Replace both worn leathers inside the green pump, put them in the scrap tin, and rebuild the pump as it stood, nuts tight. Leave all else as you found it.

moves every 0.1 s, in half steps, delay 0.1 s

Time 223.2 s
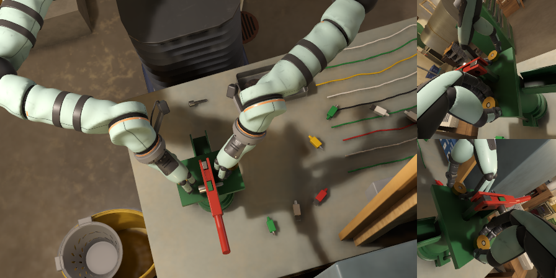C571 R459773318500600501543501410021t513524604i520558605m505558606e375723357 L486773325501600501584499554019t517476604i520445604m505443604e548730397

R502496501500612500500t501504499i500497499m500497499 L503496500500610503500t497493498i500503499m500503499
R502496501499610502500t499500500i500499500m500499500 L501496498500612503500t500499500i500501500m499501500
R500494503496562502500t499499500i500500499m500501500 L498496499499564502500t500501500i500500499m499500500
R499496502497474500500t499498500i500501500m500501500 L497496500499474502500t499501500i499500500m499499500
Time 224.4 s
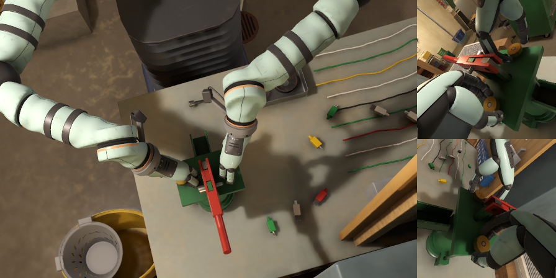C571 R459773318498600500599502486031t512518604i521561605m505562606e374732357 L486773325499600501502499600030t515482604i520440605m505440605e544716395

R502498501501390498500t501504500i499495500m500494499 L502496501500390497500t497496501i500503501m501504501
R503496502501390498500i499495500m500495500 L500496503501388498500t498495500
R504496505501414498500 L499494504500414497500
R504496505500458500500t500503500m500499500 L499494504500458497500t501489497i499505499m500505498
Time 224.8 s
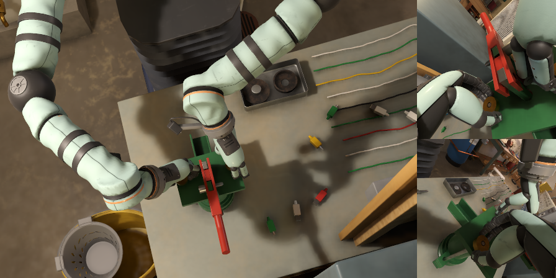C571 R459773317501600501581499558024t513521604i520557605m505558605e393735355 L486773324499600500432499574025t512480605i520443606m506443606e526709390

Rt501518495i499492498m500492497 Lt502481495i499508498m499507497
Rt503531487i498485495m499486494 Lt502484496i499506498m499506497
Rt504533485i498484494m499485493 Li499507498m500507498
Rt503530487i498485495m499485494 Lt502488497i499506498m500506498
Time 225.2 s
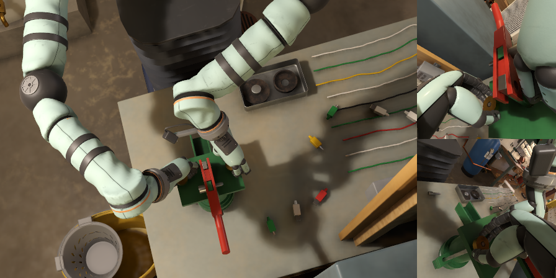C571 R459773317500600500579500562020t514523604i519555605m504556604e394735355 L486773325500600500429500570021t512478604i520444605m505444605e524709389

R502494504500508500500t502524491i499488496m500488496 L500494503500508500500t501492498i499504499m500504499
R502496504499546502500t501519493i499490497m501491497 L500496503500546500500t501493498i499503499m500503499
R502496504499588502500t500514496i499493498m501494498 L500498503500588500500t501494499i500502500m500502499
R499496504500606500500t499511497i499495499m501496499 L502496504499606502500t501495499e593536528
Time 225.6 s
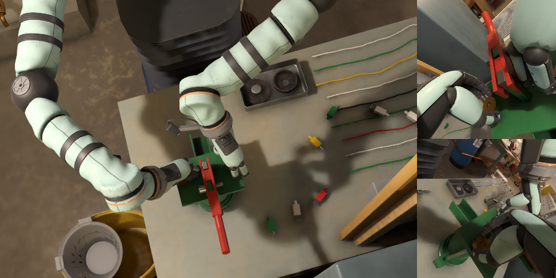C571 R459773317499600500595501532020t513523604i520555605m505555605e384735355 L486773325500600501457500590022t512478604i520444605m505443605e533712391

R499496504500610500500t500508498i499497499m501497499 L502496504499610502500t501493499m500503499
R500496503498610499500t501506499i500498500m500498500 L503498502502610501500i499503499m500504499
R500498503498608499500t502504499 L502498501502610501500t499492498i499504499m500505499
R499498504500610497500t502504500i500499500m500498500 L502498501499610502500t498494498i499503499m501503499
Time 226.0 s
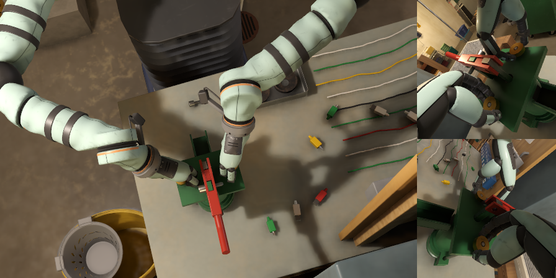C571 R459773318499600501582501443022t512522604i520556605m505557606e372728358 L486773325501600501546498589022t514478605i520444605m505444605e548720397

R500498503501610498500t502503499m500498499 L502498501499610502500t498495499i500502500
R499498502500610500500t502502500 L502498501500610503500t498496499m501502500
R499498502499612502500e572458487 L500498500500610503500t498497500i500501500m500502500
R499498502499612502500t500501500i500499500m500499500 L499498502500612503500t500499500m500501500
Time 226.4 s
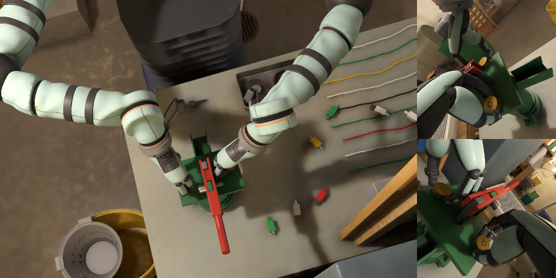C571 R459773318501600502524501403023t513522604i521557605m505558605e380719356 L486773324501600500593499536023t513478605i520443606m506444606e543732394

R499496502498596503500t499499500i499500500m500500501 L498498503500596503500t501500500i499500500m500499500
R498494503498518503500t499498500i500501500m500501500 L497498505502518501500t501501500i499500500m500498500e471516492
R499496504499436502500t500498500i500502500m500502500 L497498508501436498500t500502500i500499500m500497500
R497496505500398500500t500498500i500503500m500503500 L497496508500398497500t500503500i500498500m500497500
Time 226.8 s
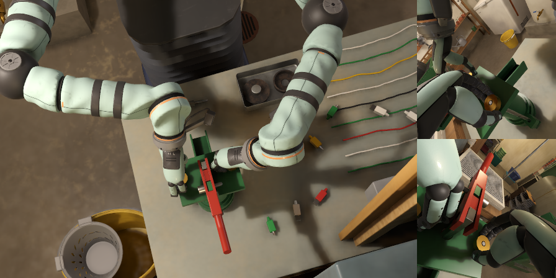C571 R459773318500600502518502402027t512520604i521558606m505560606e384717356 L487773324501600500595499531026t513480605i520441606m505442606e539735393

R498496503498390499500t500497500i500504500m500504500 L498496506500392500500t500504499i500497499m500496499
R497496500498390499500m500503500 L499496502499392502500m500496499
R497498498498390499500 L499498502499390502500t500502500m500498500
R498498496500390497500m500500499 L499498502499390502500i500499500
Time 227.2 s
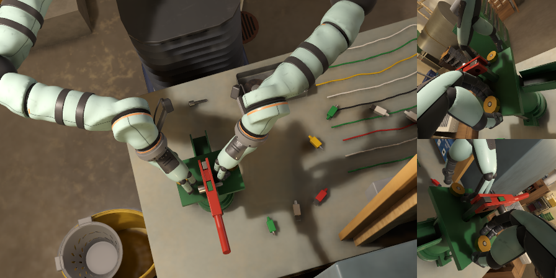C571 R459773318499600500579501439032t512518604i521562606m505563606e372725358 L486773325501600501551499586032t513483604i520439605m505438605e549726398

R500496497501390498500t501499500m500499500 L499496502499390502500
R500496500501390498500 L499496502498390499500
R500498503501390498500t501503500i499496500m500497500 L500496503498390499500t500497500i500502500m500503500
R502498504501388498500t500505500i499494499m500494499 L502496501500390497500t500494500i500504500m500505500
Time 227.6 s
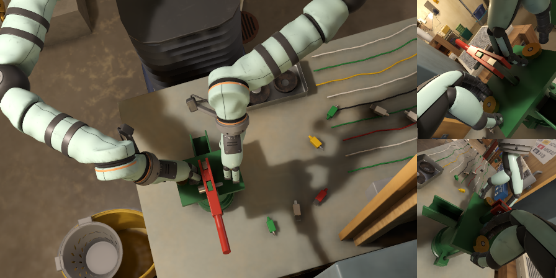C571 R458773317499600500596501526030t513518604i520560606m505561606e380734356 L486773325499600500461499592030t513482605i520439605m505440605e539717393

R502496504501402498500 L502494501500404497500i500504500m500505500
R504496505500482500500t500504499 L500494503500482497500t500499500i500499500m500501500e474492492
R502496504499566502500t502517495i499491498m500492497 L501496506501564498500t501489497i500504499m500505498
R501496506499602502500t504530487i498485495m500486494e414484511 L503496507501602498500t502478493i499509498m499509496
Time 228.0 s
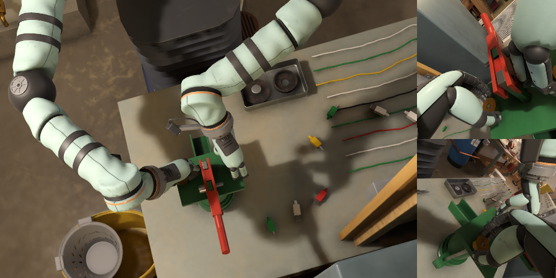C571 R459773317499600500598501522021t512523604i520557605m505557605e384735355 L486773325500600500466499594023t514478604i520442605m505443605e534715391

R502496504500610500500t505533485i498482494m499484493 L504496505500610500500t502470488i498515496m499514494
R502496504500610500500t505531486 L503496502500612500500m499515493
R502496504500610500500t505528488i498485495m499486494 L504498501500612500500t500474489m500516493
R502496504500610500500t504523491i498488496m500489496 L506496499500610503500t499477491i499509497m500514494
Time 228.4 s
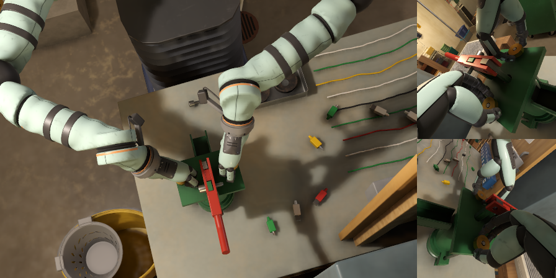C571 R459773317499600501588501452019t512524604i521555605m504556604e372725358 L486773325501600501537499593018t516476604i519446604m504444605e548724397

R500496503498610499500t504517495i498491498m501492498 L506496499500610503500t497482494i500507498m501510497
R500496503498612499500t503512497i498493498m501494498 L504496498499610502500t496486496i500505499m500508498
R500496503500612500500t502507499i499495499m501496499 L503496500499610502500t496491498i500503500m500505499
R502498501499610502500t500502499i500498499m500498499 L501498498500612503500t499496499i499501500m500502499
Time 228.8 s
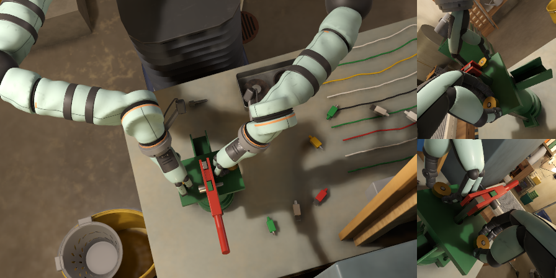C571 R459773318501600502513501401021t512524604i521557605m505558605e381716356 L486773325501600501596499526020t517477604i521444605m505443605e543734394

R502496501498596503500t499500500i500499500m499499500 L500498500500598503500t500500499i499500499m500500499
R499496502498520503500t499499500i500500499m499500500 L497498500499520502500t500501499i499500499m500499499
R499496502499436502500t500499500i500501500m499501500 L497496500498436499500t499502500i499499500m500499500
R498496503498398499500t500498500i500502500m500502500 L498496503500400500500t498502500i499499500m499497500e581484538
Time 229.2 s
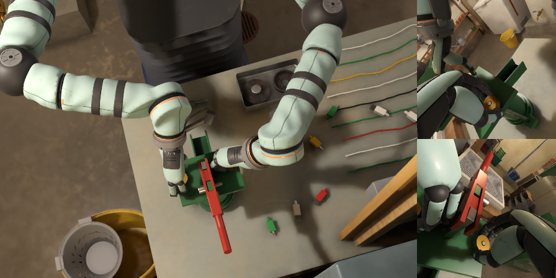C571 R459773317500600501508501400024t511522604i521557605m504558605e385715356 L487773324501600500598499521024t518479604i520442605m505443605e539735392

R498496503498390499500t500497499i500504500m500504499 L498496506499392502500t499503500i500498500m499495500
R496496502498390499500t500497499 L499496504499390502500i500498500
R497496500501390498500i500501500 L498496503499390502500m500499500
R500496497501390498500t500498500 L499496502499390502500t498502500m501500500
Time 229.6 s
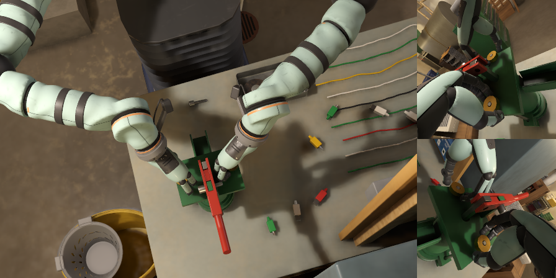C571 R459773318498600501579502439030t511519603i521561605m504562604e372723358 L486773325501600501551499586030t517481604i520440605m504438605e549724398

R500496497500390497500t501498501i499500501m501499501 L500496500499390502500t497502500
R501498498500390497500i499501500 L500496500500390500500i500499500
R502498501501390498500t501501501i499498500 L500496503500390497500t497498500i501501500m500502500
R502498504501390498500t501504501i500495500m501495500 L500496503500390497500t498496500i501504500m500504500
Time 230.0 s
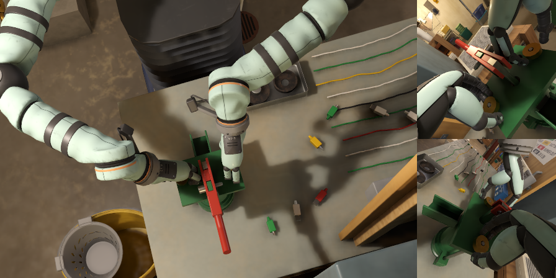C571 R459773317499600500599501517031t512517604i520561605m505561605e380733356 L486773325499600501471499596031t514483604i520439605m505439605e538714393

R504496505501398498500 L500496503500398497500
R504496505500436500500t501500500i500499500m500499500 L500494503500436497500t500497500m500503500
R504496505499476502500t501510497i499496498m500495498 L502494504500476497500t501497500i499501500m500501500
R501496506t502519494i498492497m499492497 L501494506t502480494i498508498m500508497
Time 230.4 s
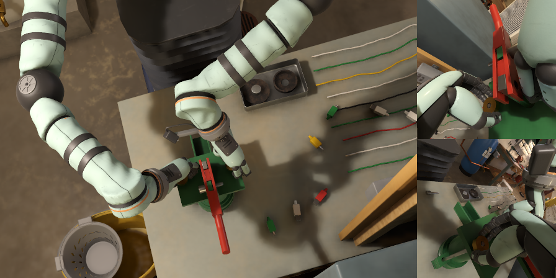C571 R459773317501600500578499562023t513521604i520556605m505557605e394734355 L486773324500600500429500570024t513480604i520443605m505443605e525710389

Rt502525491i498489496m499489495 Lt502475492i498510497m500510496
Rt503529488i498487496m499487495 Lt501481494i499508498m500508497
Ri499486496m500487494 Lt501481493i499509497m500509496
R502496504502526501500m500486495 L502496504500526500500t502477492i499512497m499512496
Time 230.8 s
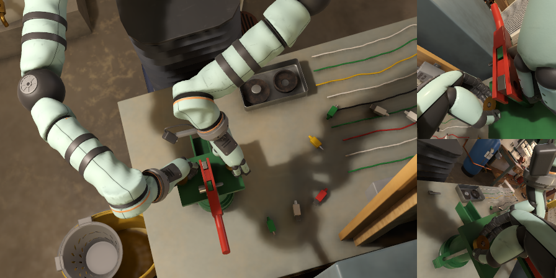C571 R459773317500600500579500562020t513523604i520555604m504556604e394734355 L486773325500600500429500570021t513477604i520444605m505444604e524710389

R502496504500570503500t502526490i499487496m500488495 L500498503502570501500
R501496506499600502500t502521493i498491497m500491497 L500498503500598503500t501478493i499511497e588532525
R501496506498608499500t502515495i498493498m500494498 L502498504499608502500t501480494i499509497m500509497
R500496503498610499500t502511497i498496499m501496499 L503498502500612500500t500486496i499506498m501507498
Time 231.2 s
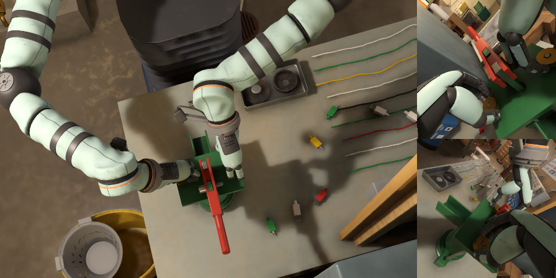C571 R459773317499600500600501501020t511523604i521555605m505556604e377732357 L486773325500600501485499599019t514477604i520446605m504444605e540715394

R500496503500610500500t503508498i499497499m501497499 L503498502502612501500t499490498i499504499m501505499
R500496503500610497500t502506499i499498500m501498500 L503498502500610503500t499493498i499502499m501503499
R500496503498610499500t503505499 L503498502498610503500t498495499i499502500
R500496503500610500500t503507499m500496499 L503498500499610502500t498496499i499501500m500502499
